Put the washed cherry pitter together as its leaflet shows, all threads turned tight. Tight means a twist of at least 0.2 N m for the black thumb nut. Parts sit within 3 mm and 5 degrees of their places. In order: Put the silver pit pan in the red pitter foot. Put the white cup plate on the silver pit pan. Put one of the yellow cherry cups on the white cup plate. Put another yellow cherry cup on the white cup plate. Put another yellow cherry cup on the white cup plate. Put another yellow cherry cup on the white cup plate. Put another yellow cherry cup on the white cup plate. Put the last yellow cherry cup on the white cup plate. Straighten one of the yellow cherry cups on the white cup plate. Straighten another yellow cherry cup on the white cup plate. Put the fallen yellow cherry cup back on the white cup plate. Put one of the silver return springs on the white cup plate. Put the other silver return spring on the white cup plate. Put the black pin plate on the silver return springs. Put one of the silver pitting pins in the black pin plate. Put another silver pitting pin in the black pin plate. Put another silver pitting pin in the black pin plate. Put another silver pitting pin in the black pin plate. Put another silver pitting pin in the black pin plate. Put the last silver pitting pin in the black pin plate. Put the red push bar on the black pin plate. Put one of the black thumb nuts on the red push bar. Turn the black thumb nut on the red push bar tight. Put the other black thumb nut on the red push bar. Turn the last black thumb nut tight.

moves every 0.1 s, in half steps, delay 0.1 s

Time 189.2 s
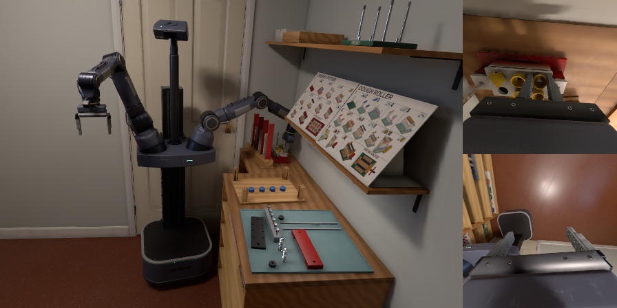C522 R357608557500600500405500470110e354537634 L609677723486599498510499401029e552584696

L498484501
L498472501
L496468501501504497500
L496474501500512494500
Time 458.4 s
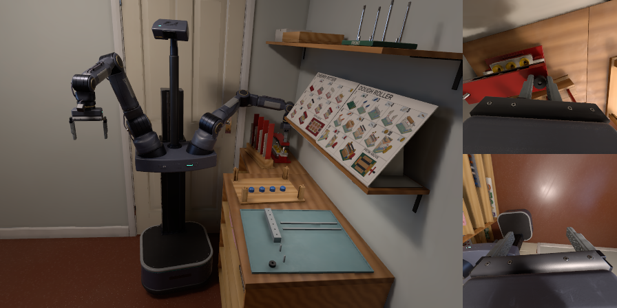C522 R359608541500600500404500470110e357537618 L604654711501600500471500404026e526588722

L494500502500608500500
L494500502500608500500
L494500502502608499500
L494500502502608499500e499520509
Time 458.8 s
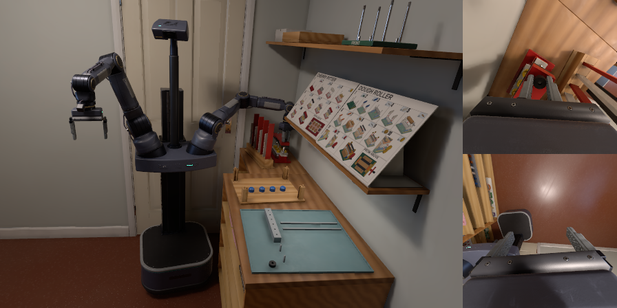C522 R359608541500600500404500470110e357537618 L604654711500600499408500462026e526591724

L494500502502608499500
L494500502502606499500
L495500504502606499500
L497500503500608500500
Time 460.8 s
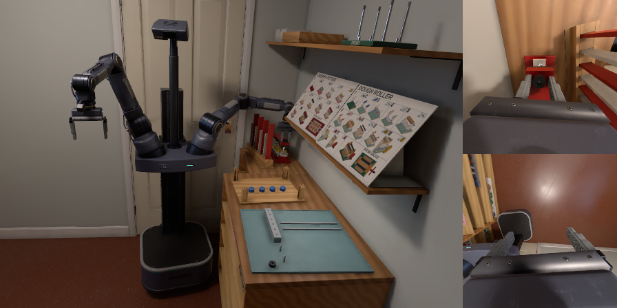C522 R359608541500600500404500470110e357537618 L604654711500600500402500479035e526593724

L498498501498394501500
L498498501500394500500
L500498500500390500500
L499498498500394500500
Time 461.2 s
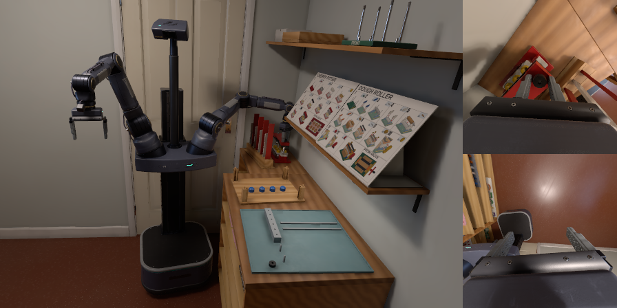C522 R359608541500600500404500470110e357537618 L604654711500600500446500416035e526589723

L497498499500394500500
L497498499498392501500e500488494
L498498501500392500500
L498498501500394500500
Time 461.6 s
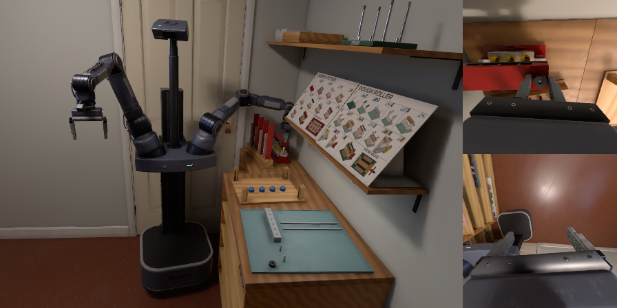C522 R359608541500600500404500470110e357537618 L603654711500600500520500402035e527586721

L500498500500394500500
L500498500500392500500
L497498499500392500500
L497498499500394500500
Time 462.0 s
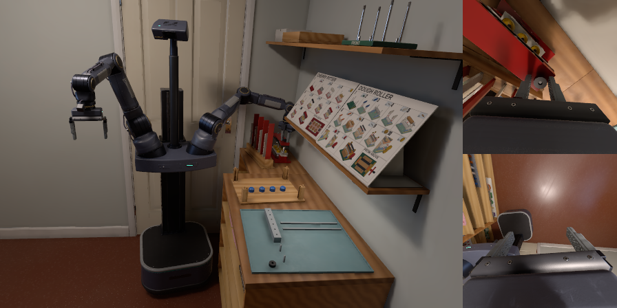C522 R359608541500600500404500470110e357537618 L604654711500600500577500437035e527583719

L498500501499394498500e500486494
L498498501499392498500
L498498501498394501500
L500498500500392500500
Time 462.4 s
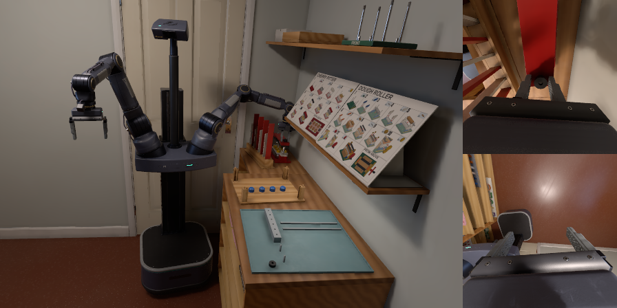C522 R359608541500600500404500470110e357537618 L603654711500600500600500508035e527579717

L500498500500394500479
L497498499500416500500
L498498501500438500500
L498498501500466500500
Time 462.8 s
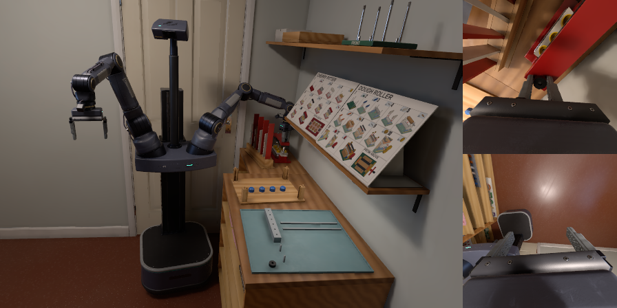C522 R359608541500600500404500470110e357537618 L604654711500600500569500572026e528575714

L497498499
L497498499500498500500
hold
hold
hold
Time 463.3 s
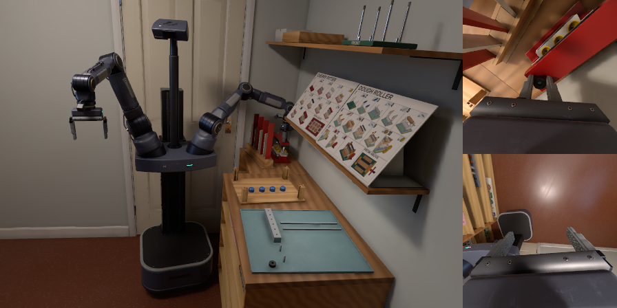C522 R359608541500600500404500470110e357537618 L604654711500600500565500576026e528575713

L497498499500522500500
L497498499500548500500
L497498499500576500500
L497498499500596500500
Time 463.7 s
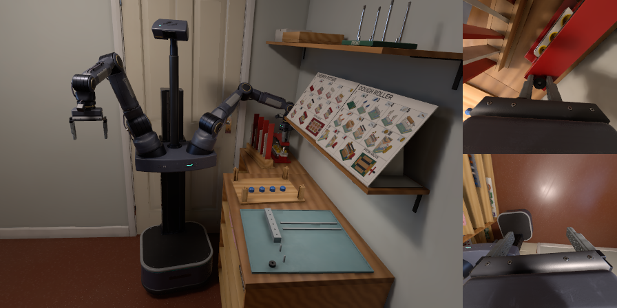C522 R359608541500600500404500470110e357537618 L604654711500600500585500552026e528576715

L497498499500604500500
L497498499500608500500
L496498499500608500500
L495498497500610500500
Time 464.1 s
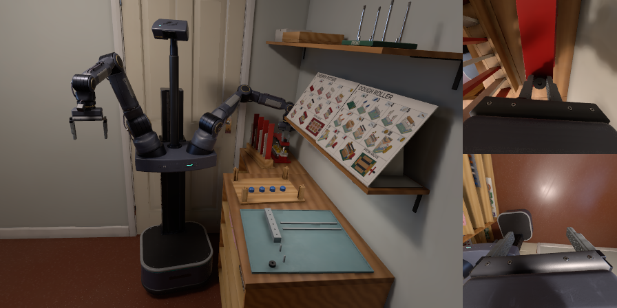C522 R359608541500600500404500470110e357537618 L604654711500600500598500479026e527580718

L495498497500610500500e496526518
L495498497500606500500
L495498497500608500500
L494498500500610500500
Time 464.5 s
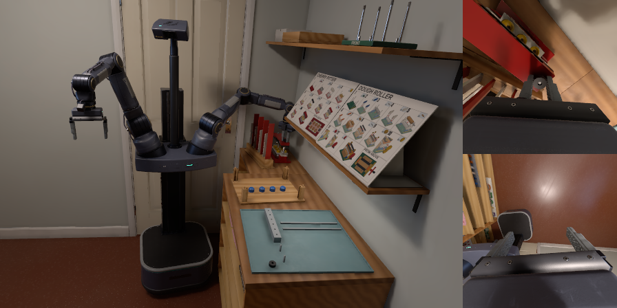C522 R359608541500600500404500470110e357537618 L604654711501600500554500416026e527584721

L494498500500608500500
L496500501500608500500
L498500501500608500500
L498500501500606500500
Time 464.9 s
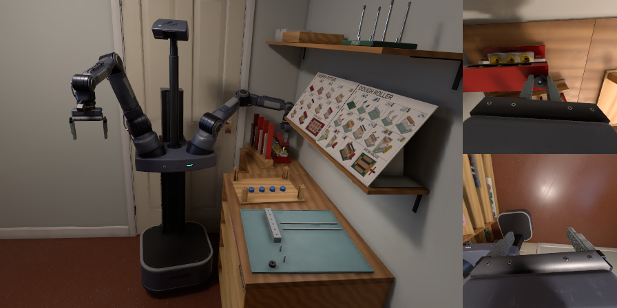C522 R359608541500600500404500470110e357537618 L604654711501600500480500402024e526588723

L498500501500608500500
L497500499500606500500
L496500499502606499500e501520508
L496500499502608499500
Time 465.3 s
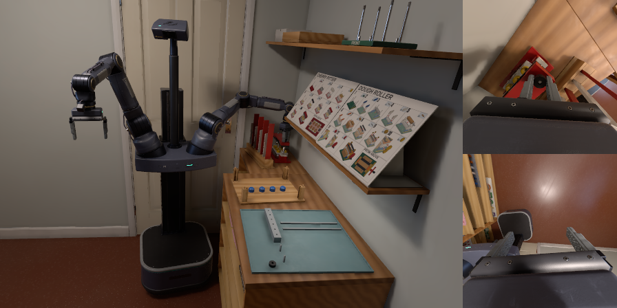C522 R359608541500600500404500470110e357537618 L604654711500600500416500445024e526591724

L496500499500606500500
L496500499500608500500
L496500499500608500500
L496500499500606500500
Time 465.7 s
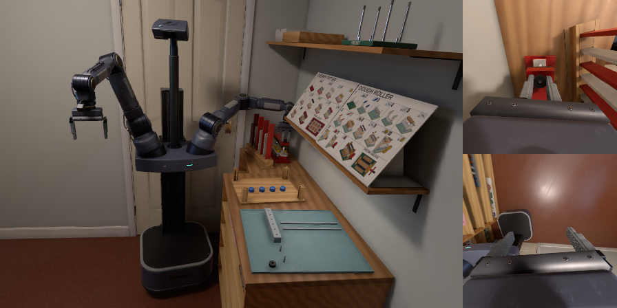C522 R359608541500600500404500470110e357537618 L604654711500600500402500519024e527594725

L496500499500608500500
L496500499499608498500e498518507
L496500499499608498500
L494500500499604498511
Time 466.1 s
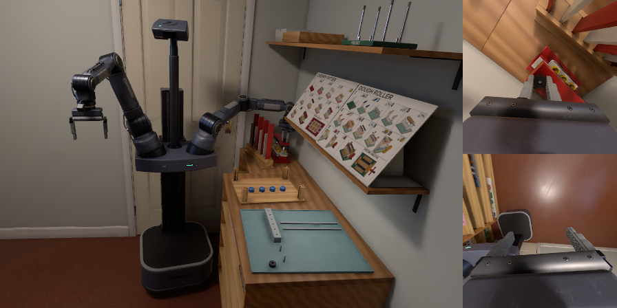C522 R359608541500600500404500470110e357537618 L604654711500600500443500582024e527597725

L494500500500586500500
L494500500500560500500
L494500500500514500500
L496500499500468500500
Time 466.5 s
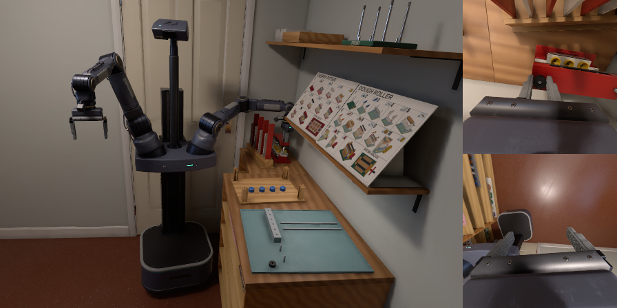C522 R359608541500600500404500470110e357537618 L604655711500600500484500599033e527598726

L498498501500428500500e498500501
L500496500500404500500
L498498501500396500500
L497498499500392500500
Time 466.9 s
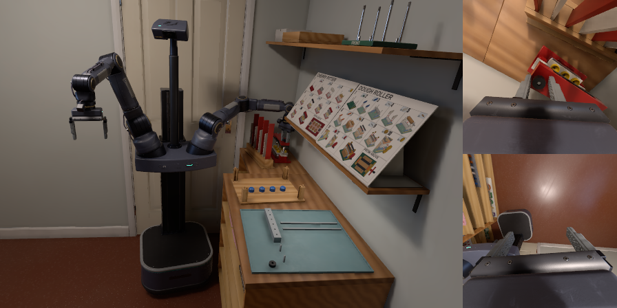C522 R359608541500600500404500470110e357537618 L604654711500600500428500569035e527597725

L497498499500394500500
L500498500500394500500
L500498500500392500500e501494497
L500498500500392500500
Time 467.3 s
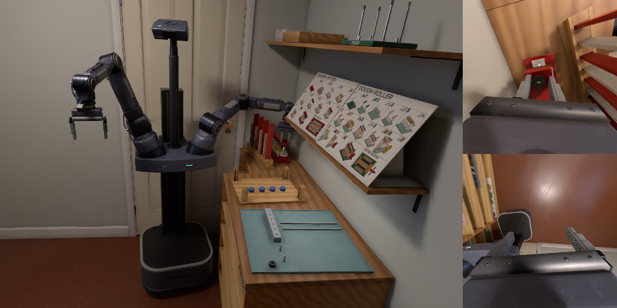C522 R359608541500600500404500470110e357537618 L604654711500600500400500498035e526594725

L497500499500394500500
L497498499500394500500
L498498501500394500500
L500498500500392500500
